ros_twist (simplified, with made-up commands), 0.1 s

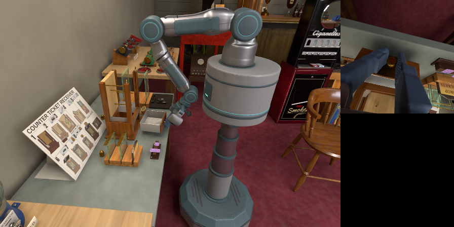R 364 -54 54, 50 -11 -86, 21 98 0, 20. Base. Camera 414 949 743, -6 -85 -52, -100 5 2

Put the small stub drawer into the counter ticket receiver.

twist: {linear: {x: -0.002, y: -0.001, z: -0.017}, angular: {x: 0.00, y: 0.00, z: 0.00}}
gripper: {position: 0.000}
cmd_vel: {linear: {x: 0.000, y: 0.000}, angular: {z: 0.00}}
